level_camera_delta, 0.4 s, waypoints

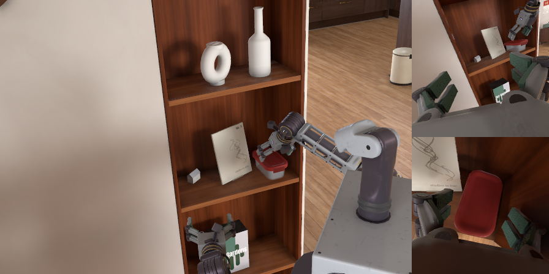R 204 921 1678, -22 79 57, 94 1 35, 107. L -54 917 1241, -4 0 100, 100 -1 4, 112. Camera 1024, -3 44 90, 100 7 0

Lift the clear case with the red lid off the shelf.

R494536522 L500500500
